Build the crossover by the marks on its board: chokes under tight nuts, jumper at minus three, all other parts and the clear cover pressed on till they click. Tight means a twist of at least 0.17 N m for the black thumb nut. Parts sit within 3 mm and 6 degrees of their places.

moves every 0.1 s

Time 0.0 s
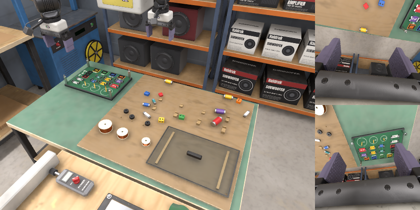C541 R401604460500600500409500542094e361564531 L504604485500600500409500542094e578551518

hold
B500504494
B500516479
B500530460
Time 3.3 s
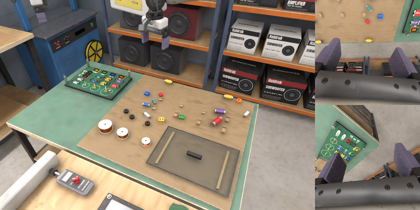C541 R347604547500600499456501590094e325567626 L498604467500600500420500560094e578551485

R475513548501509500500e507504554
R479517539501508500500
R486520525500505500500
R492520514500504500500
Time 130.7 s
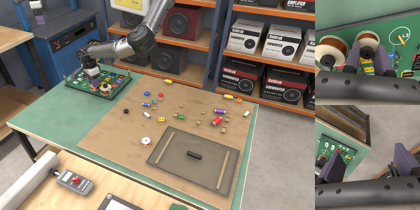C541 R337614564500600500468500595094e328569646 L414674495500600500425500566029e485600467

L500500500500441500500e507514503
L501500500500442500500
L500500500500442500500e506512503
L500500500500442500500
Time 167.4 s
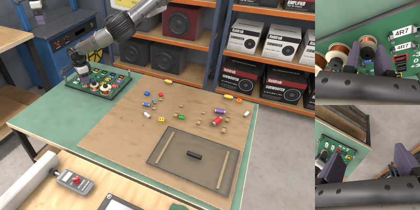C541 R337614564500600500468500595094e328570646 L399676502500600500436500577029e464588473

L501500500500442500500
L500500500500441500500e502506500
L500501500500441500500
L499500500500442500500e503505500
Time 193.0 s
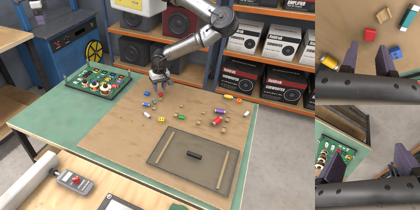C541 R337614564500600500468500595094e328570646 L503676486500600500406500465036e570585478

hold
L500500500500500500500
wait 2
L500504499
L500508499
L500512499
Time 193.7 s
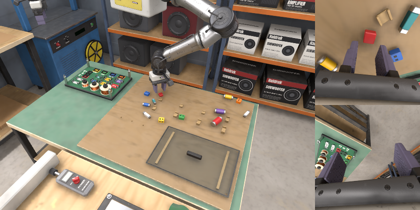C541 R337614564500600500468500595094e328570646 L503678485500600500407500464036e569585478

L500512500
L500511500
L500508500
hold
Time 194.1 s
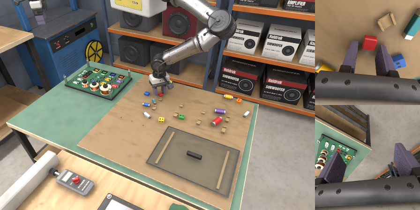C541 R337614564500600500468500595094e328570646 L503683485500600500407500464036e568587477

hold
hold
L500500500500500500464
hold
hold
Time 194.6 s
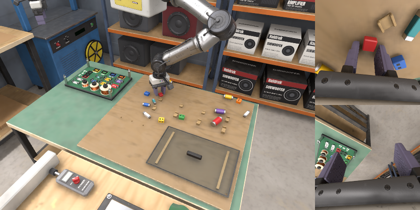C541 R337614564500600500468500595094e328570646 L503683485500600500407500464032e568588477

hold
hold
hold
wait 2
R504500491501500499460 L500490500
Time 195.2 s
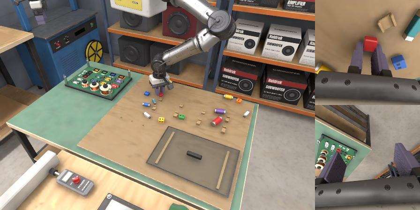C541 R337614564500600500468500595094e328570646 L503683485500600500407500464019e568588477

R509500481501499497460 L499479500
R516501469502499494460 L494467499500501500500
R520501461503499492500 L485460500500504500500
R525501452503499491460 L469459500500512500500e486493489
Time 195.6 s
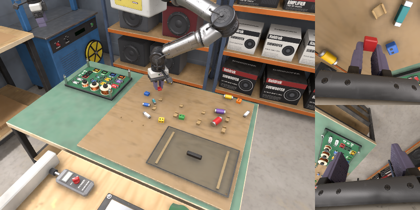C541 R343614553508600503467500594078e326571632 L500671485500600500406500466019e570583478

R527500445503499490460 L454464500500521500500e468498478
R528500443503499490466 L442474500500526500500e452505471
R528500443503499490500 L438482500499526500500e442506470
R529501444503499490500 L436490499493526500500
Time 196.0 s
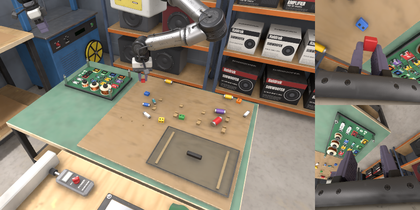C541 R355615531521597508465500594042e326573607 L479659485500600500400500498019e553584467

R529501443503498489500 L435492498487526502500
R529501443504498489500e520504437 L434494497482526504500
R529501444504499489500 L434494498481526506500
R529504444503499490500 L433494497480525509500
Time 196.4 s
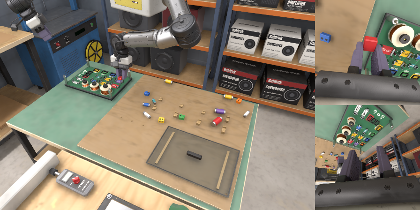C541 R367615507536592515463499593035e335575581 L452656484492597479406500535019e526587460

R528511445503499490500 L432495498481525511500e447504497
R527519447503499490500 L432494498482526513500e452502500
R524528452503499490500 L432493498483526514500e459502502
R518536464503499491500 L432492499484526515500e464502504
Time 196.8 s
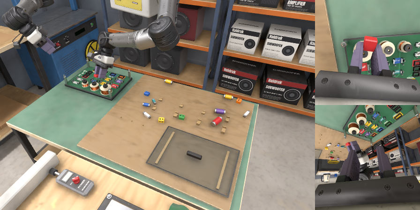C541 R378622486549585520462500592035e351581558 L424654482466586462425499566019e505589459

R512540477503499492500 L433493501485526516500e469504505
R506536489502499494500 L437493502488524517500e476505505
R502528496501500496500 L446494502491521515500e481508506
R499515499 L459495501494516512500e486506505
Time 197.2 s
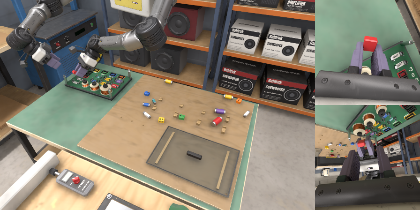C541 R382634480556579524460500592035e362589549 L400651483440571463448500585019e494590462

L471497501496512509500e492505503
R499500500500500500500 L485499499498507506500e496503502
L495500499e499502501
Le501501500
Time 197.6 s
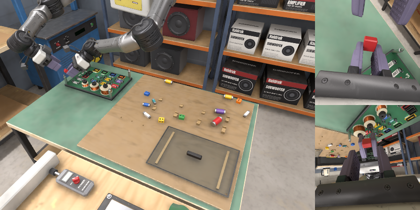C541 R382637480557579524461500592035e363589549 L390650483427561469461500592019e491591463

hold
hold
hold
hold
R504506501
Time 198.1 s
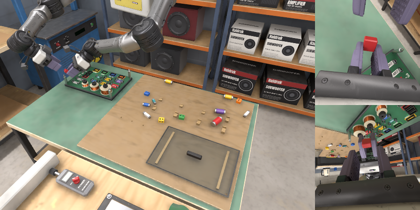C541 R382637480557579524461500592035e363589549 L390650483427561469461500592019e491592462

R508511502
R512516504
R512517504
R510515504
